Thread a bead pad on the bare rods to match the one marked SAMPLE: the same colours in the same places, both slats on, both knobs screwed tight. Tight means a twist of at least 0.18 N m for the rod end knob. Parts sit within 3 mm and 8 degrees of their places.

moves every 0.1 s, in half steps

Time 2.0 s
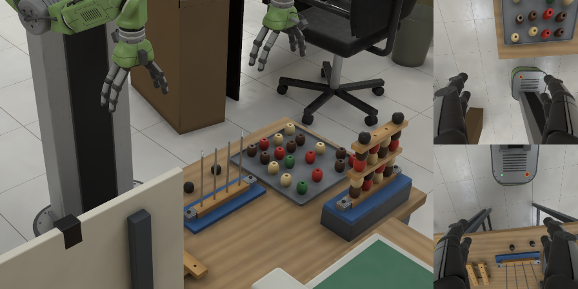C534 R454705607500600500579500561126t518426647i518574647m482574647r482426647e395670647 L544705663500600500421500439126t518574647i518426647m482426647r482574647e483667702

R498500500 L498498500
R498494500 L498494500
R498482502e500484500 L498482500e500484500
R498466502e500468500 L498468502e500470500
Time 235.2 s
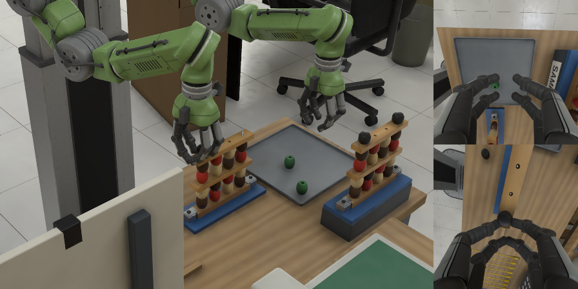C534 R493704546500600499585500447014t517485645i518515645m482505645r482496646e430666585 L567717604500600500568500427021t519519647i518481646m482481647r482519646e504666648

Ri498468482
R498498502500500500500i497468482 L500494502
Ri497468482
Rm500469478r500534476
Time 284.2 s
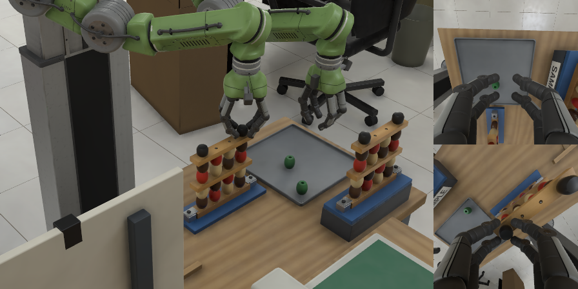C534 R518704572500600500400500493015t518485647i518516646m482515646r482484647e444651590 L567717604500600500568500427021t519519647i518481646m482481647r482519646e505668647

Rt500505500i500496500m500496500
Rt500505500i500496500m500496500r500505500
Rt500505500i500496500m500496500r500505500
Rt500505500i500496500m500495500r500505500
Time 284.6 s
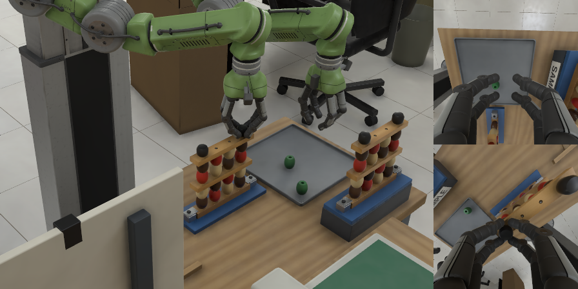C534 R518704572500600500400500493003t518492647i518511646m482511646r482490647e444651590 L567717604500600500568500427021t519519647i518481646m482481647r482519646e505668647

R496498501500502500500t500505500i500496500m500495500r500505500
R496498501500506500500i500496500m500495500r500505500
R498498500500512500500i500495500m500495500r500501500
R498500498500528500500t500502499i500498499m500498499r500503498
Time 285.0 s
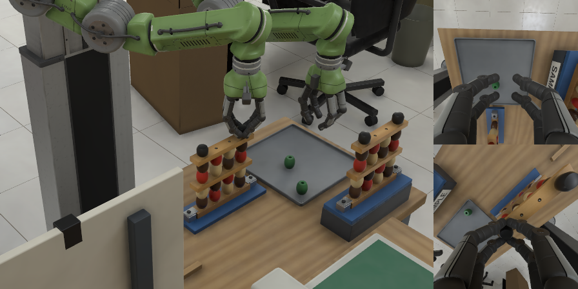C534 R518704572500600500400500500000t518494647i518508647m482507648r482492647e444651590 L567717604500600500568500427021t519519647i518481646m482481647r482519646e505668647

R496500499500550500500t500513494i500484492m500483491r500518491
R496500501500582500500t500522488i500472483m500471482r500530482
R498498500500608500500t500520489i500474485m500473484r500527484
R498498498500618500500t500521487i500472483m500471482r500528482
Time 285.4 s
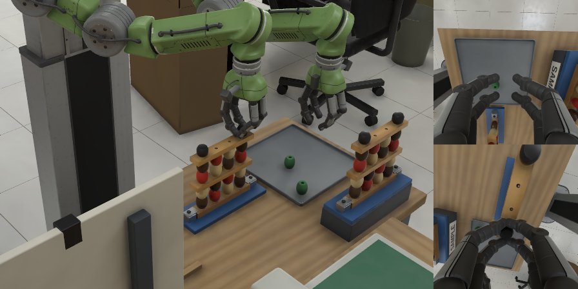C534 R518704572500600500421500561000t519496646i518506646m482506646r482496646e444654590 L567717604500600500568500427021t519519647i518481646m482481647r482519646e505668647

R496498501500620500500t500523486i500470480m500468479r500530480
R496498501500620500500t500525484i500467477m500465476r500533477
R496498501500620500500
R496498501500620500500i500467478
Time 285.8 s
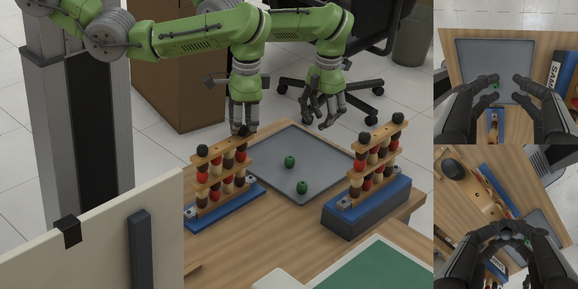C534 R518704572500600500497500600000t519497646i518506645m482506646r482496645e445657590 L567717604500600500568500427021t519519647i518481646m482481647r482519646e505668647

R498498500500622500500
R498496500500622500500
R498496500500620500500
R498498500500620498500
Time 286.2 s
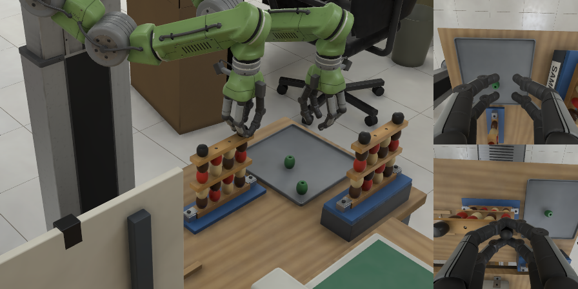C534 R518704572500600500576500565000t519496646i518506645m482506646r482496645e445659590 L567716604500600500568500427021t519519647i518481646m482481647r482519646e505668647

R498498500500620498500
R498498500500620500500
R498498500502622500500
R498498498500622500500t499519489i500475485m500473484r500525485
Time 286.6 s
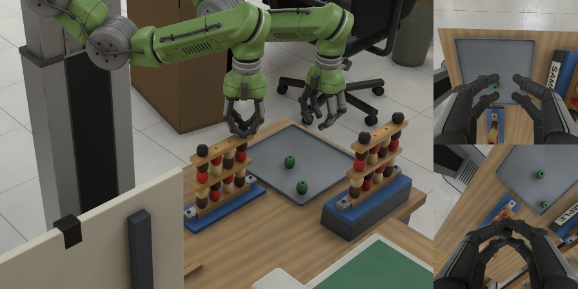C534 R518704572500600500598500481000t519498646i518504645m482506646r482497645e446662590 L567717604500600500568500427021t519519647i518481646m482481647r482519646e505668647

R496498501500622500500
R496498501500620500500
R496498501500610500500t499517490i500478487m500475485r500521487
R496498501500566500500t499520488i500475485m500471482r500524484
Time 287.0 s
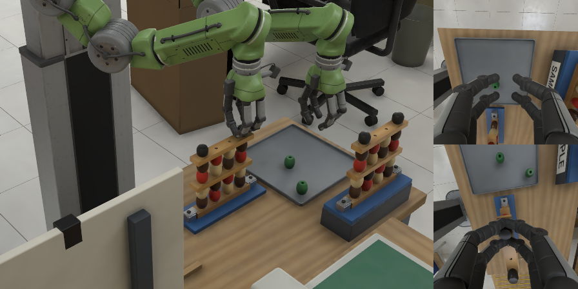C534 R518704572500600500554500416000t519495647i518504645m482507647r482499645e446663590 L567717604500600500568500427021t519519647i518481646m482481647r482519646e505668647

R498498500500524498500t499522487i500474484m500469481r500526483
Rt500525485i500471481m500465477r500529480
R496498501500500500500t500526483i500469479m500464475r500530478
Rm500463475
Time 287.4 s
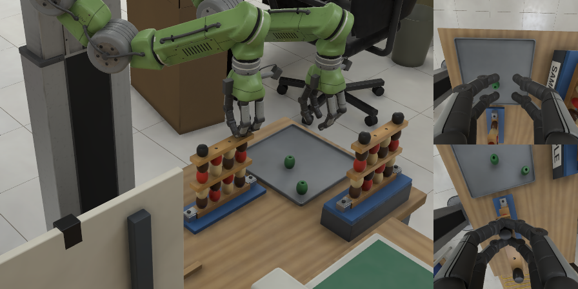C534 R518704572500600500550500414000t519495647i518504645m482508647r482499645e446663590 L567717604500600500568500427021t519519647i518481646m482481647r482519646e505668647

Rt499526484
Rt499525484i500470480m500464476r500529479
R498500500t499515490i500482488m500476485r500517488
R498500500500498500500t499495498i500503499m500499496r500494499
R496498501500494500500t499484500i500518502m500514499r500480502
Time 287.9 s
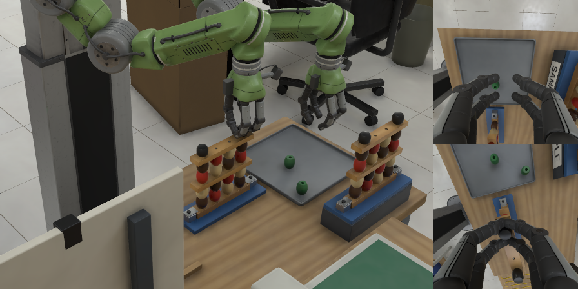C534 R518704572500600500551500414000t519493646i518504644m482508646r482498644e446663590 L567717604500600500568500427021t519519647i518481646m482481647r482519646e505668647

R496498501500484500500t500484501i500519503m500515501r500479503
R498498500500454500500i500518503r500481503
R498500500500424500500t500496500i500507501m500506501r500492501
R496498501500408500500
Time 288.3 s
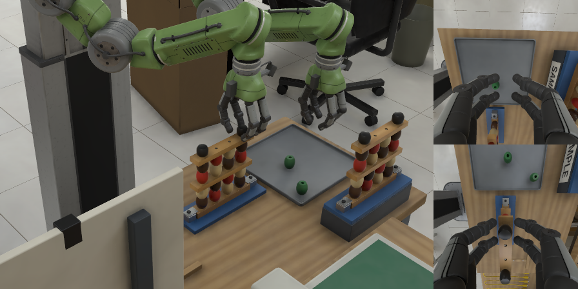C534 R518704572500600500576500435030t519477647i518523647m482522647r482477646e446663590 L567717604500600500568500427021t519519647i518481646m482481647r482519646e505668647

R496498501500402500500
R496498501500398500500
R498498498500398500500e498484498
R498500498500398500500
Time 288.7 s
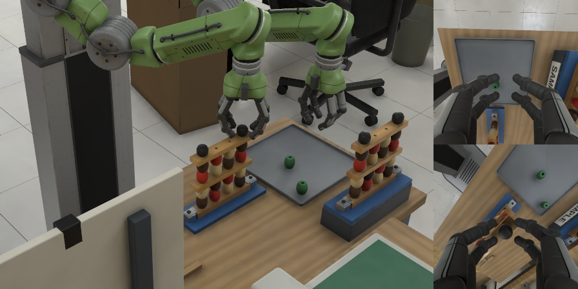C534 R518704572500600500600500503030t518477646i518523647m482523647r482477646e446661590 L567717604500600500568500427021t519519647i518481646m482481647r482519646e505668647

R500498498500398500500
R503498495500398498500
R503498495500398500500
R506500497500398500500
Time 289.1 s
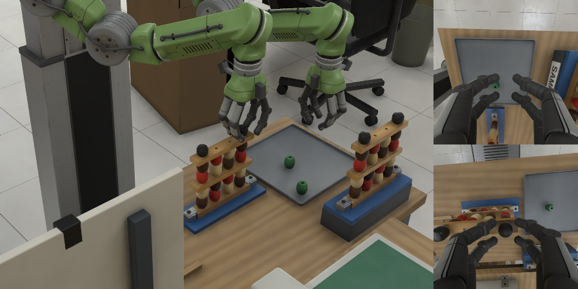C534 R519704571500600500570500572030t518477646i518523647m482523647r482477646e446658590 L567717604500600500568500427021t519519647i518481646m482481647r482519646e505668647

R510498500500398500500
R511498504500398500500
R510498510500398500500
R506498513500398498500
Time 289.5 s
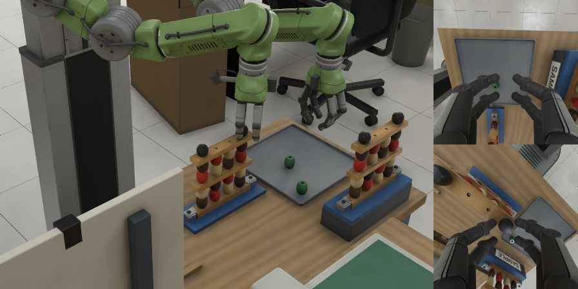C534 R522704572499600500501500600030t518477646i518523647m482523647r482477646e448655590 L567717604500600500568500427021t519519647i518481646m482481647r482519646e505668647

R500498514500408498500
R497498509500446500500
R496498503500482500500
hold
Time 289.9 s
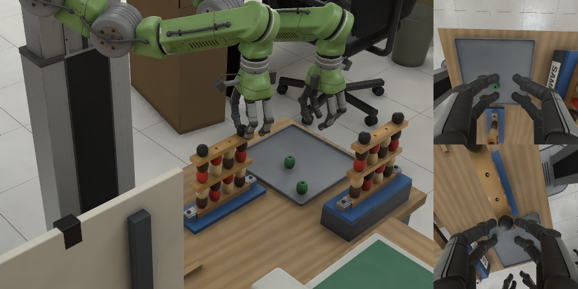C534 R523704574500600500459500591030t518477646i518523647m482523647r482477646e448654590 L567717604500600500568500427021t519519647i518481646m482481647r482519646e505668647

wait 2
Ri500499500m500499500
Rt500505500i500495500m500494500r500505500
hold
R498498500t500505500i500495500m500494500r500505500
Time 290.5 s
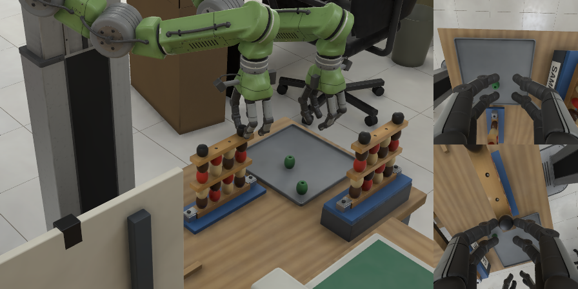C534 R523704574500600500459500591024t518481646i518520647m482519647r482480647e448654590 L567717604500600500568500427021t519519647i518481646m482481647r482519646e505668647

Rt500499500i500499500m500494500r500505500
Rt500499500m500494500r500505500
Rm500494500r500505500
Ri500500499m500494499r500505500
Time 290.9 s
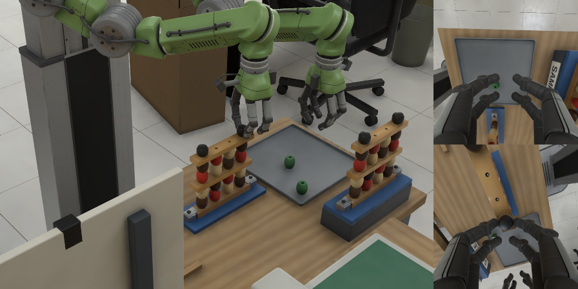C534 R523704574500600500459500591024t518480647i518520647m482512647r482485647e448654590 L567717604500600500568500427021t519519647i518481646m482481647r482519646e505668647

Rm500494500r500505500
Rm500494500r500505500
Rm500495500r500505500
Rr500505500
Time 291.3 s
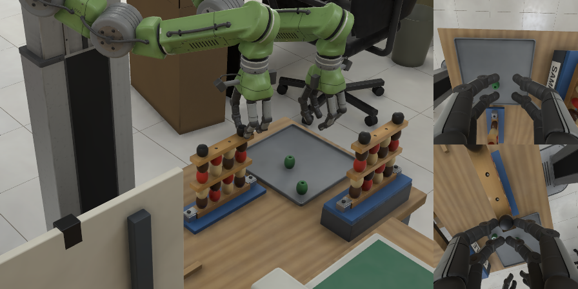C534 R523704574500600500459500591025t518480647i518521646m482506647r482491647e448654590 L567717604500600500568500427021t519519647i518481646m482481647r482519646e505668647

Rt500501500m500498499r500501499
Rt500511496i500485495m500484492r500515492
Rt500520491i500472487m500472482r500527483
R498498500500504500500t500525487i500465481m500466475r500534477
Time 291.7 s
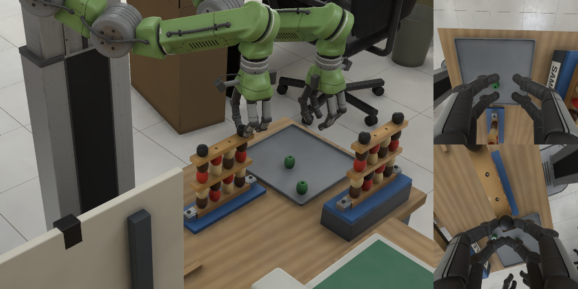C534 R523704574500600500460500591019t518483646i518518646m482503646r482493645e448654590 L567717604500600500568500427021t519519647i518481646m482481647r482519646e505668647

R498498498500512500500t500524488i500466482m500467476r500533478
R497498496500528498500i500466482
R499496494500544498500m500467477
R499498492500554500500
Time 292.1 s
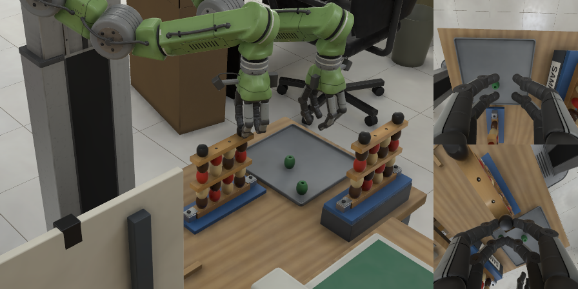C534 R523704573500600500483500598019t518483645i518518645m482503646r482494645e448655590 L567717604500600500568500427021t519519647i518481646m482481647r482519646e505668647

R499498492500558500500
R499496492500560500500
R496498490500560500500
R497498492500558500500
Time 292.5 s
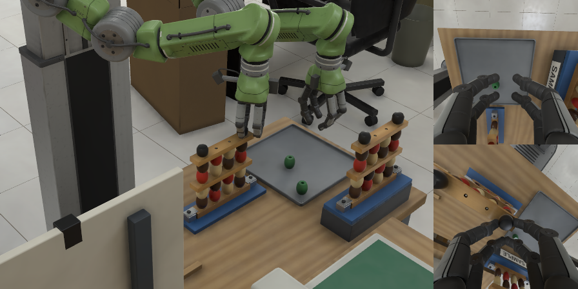C534 R523704571500600500526500597019t518483645i518518645m482503646r482494645e449656589 L567717604500600500568500427021t519519647i518481646m482481647r482519646e505668647

R495496493500558500500
R495496493500558500500
R493498493500560500500
R493498493500560500500
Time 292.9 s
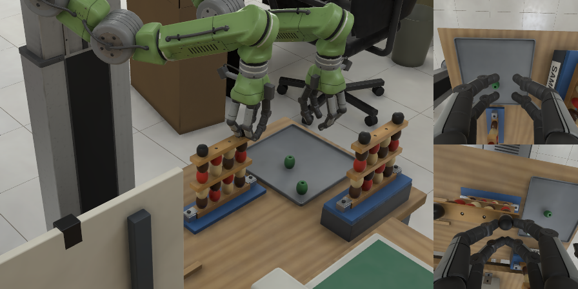C534 R522704569500600500564500577019t517483645i518518645m482503646r482494645e449657589 L567717604500600500568500427021t519519647i518481646m482481647r482519646e505668647

R491498493500560500500
R491498495500560500500
R489498498500560500500
R487498498502558500500
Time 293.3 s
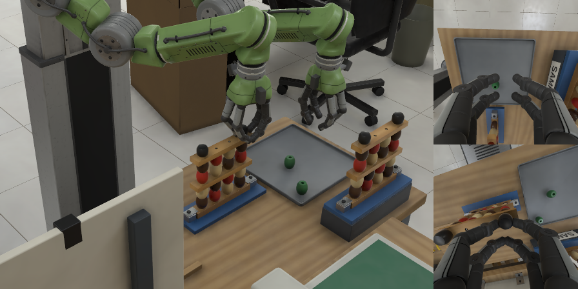C534 R520704567500600500590500543018t517483645i518517645m482503646r482494645e448659588 L567717604500600500568500427021t519519647i518481646m482481647r482519646e505668647

R488498500502558500500
R488498502500560500500i499467483
R488496502500560500500i499467483
R489498504500560500500i498467483
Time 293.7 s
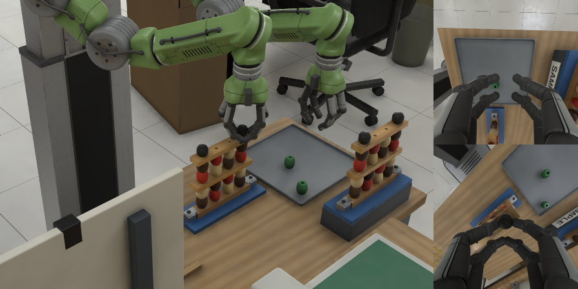C534 R518704567500600500600500502018t516483645i518517645m482503646r482494645e446660588 L567717604500600500568500427021t519519647i518481646m482481647r482519646e505668647

R489498504500560500500i498467483
R491498508502546500500i498467483
R495498509502522500500i498469483
Rt503523489i498469483
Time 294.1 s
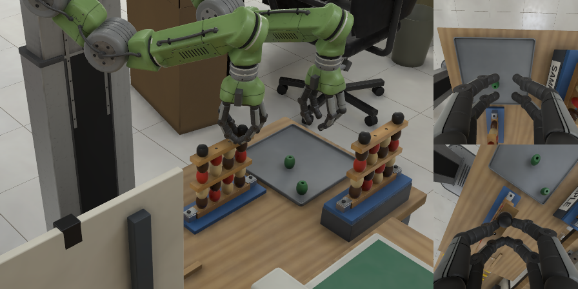C534 R517704566500600500597500477016t516484645i518516645m482503646r482494645e445662588 L567717603500600500568500427021t519519647i518481646m482481647r482519646e505668647

R500498510500502500500i497469483
Ri497469483
R498498502500500500500i497469483 L498496502
Ri497469483
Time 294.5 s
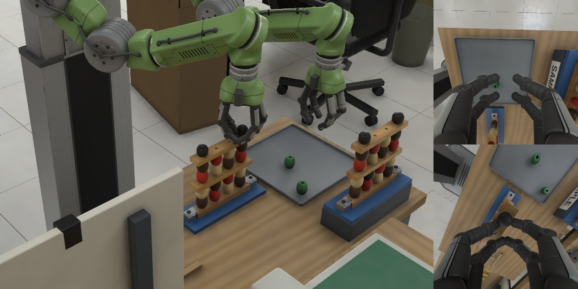C534 R517704566500600499597500476015t517484645i518516645m482503646r482494645e445662588 L567716604500600500568500427021t519519647i518481646m482481647r482519646e505668647

Ri497469483
Ri496470484
Ri496470484
Ri496471484
Ri497472485m500468478r500531480
Rt501510496i500486494m500484491r500516492
Rt500499500i500500501m500501500r500499500
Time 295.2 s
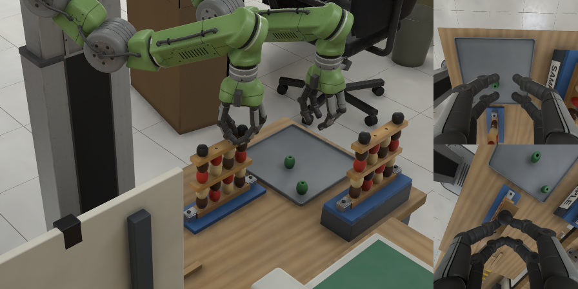C534 R517704565500600499597500476014t518485645i518514645m482503646r482493645e445662588 L567716603500600500568500427021t519519647i518481646m482481647r482519646e505668647

Ri500501500m500503500r500497500
Rt500499500i500501500m500503500r500496500
Rt500499499i500501499m500503499
Rt500498499i500502499m500503500r500497500
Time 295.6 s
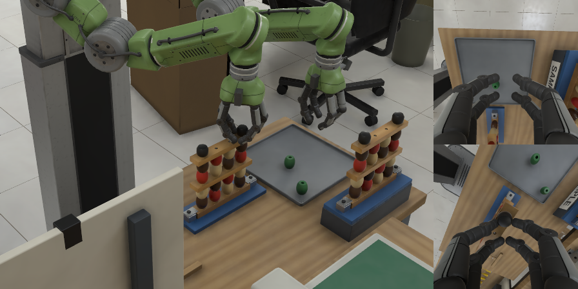C534 R517704566500600500597500476021t517481646i518518646m482507646r482489646e445662588 L567716604500600500568500427021t519519647i518481646m482481647r482519646e505668648

Rt501493500i500507500m500512501r500488501
Rt501492501i500509501m500516501r500488501
Rt501494501i500506501
Rt500500501i500501501
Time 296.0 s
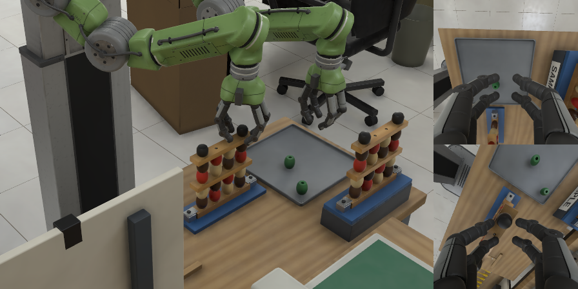C534 R517704567500600500597500476036t518473646i518525646m482521646r482478647e445661588 L567716604500600500568500427021t519519647i518481646m482481647r482519646e505668647

Rt500503500i500498501
Rt500504500m500501500
Ri500498500
Rm500499500
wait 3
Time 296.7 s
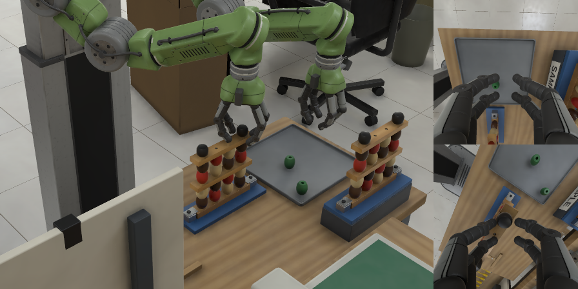C534 R517704567500600500597500476030t518477646i518523647m482523646r482477647e445661588 L567716604500600500568500427021t519519647i518481646m482481647r482519646e505668647

hold
R498494500
R498490498
hold
R496498501
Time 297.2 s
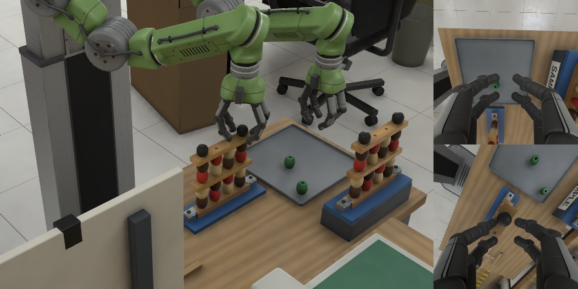C534 R517703566500600500597500476030t518477646i518523647m482523646r482477647e446661588 L567716604500600500568500427021t519519647i518481646m482481647r482519646e505668647

hold
Rr500501500
R496500503t500505500i500495500m500495500r500505500
R497500507
R497500509t500505500i500495500m500495500r500505500
Rt500499500i500495500m500495500r500505500
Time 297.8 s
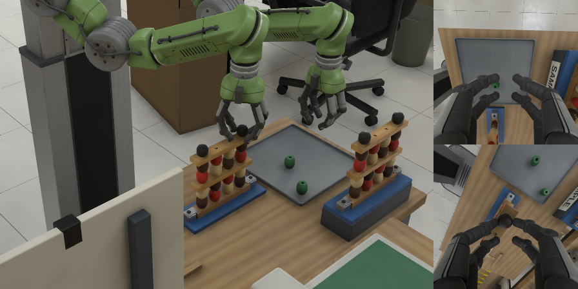C534 R517703567500600500597500476023t518480647i518519647m482518646r482482647e445661588 L567716604500600500568500427021t519519647i518481646m482481647r482519646e505668647

Ri500499500m500495500r500505500
R498498502m500495500r500505500
Rm500495500r500505500
Rm500495500r500505500
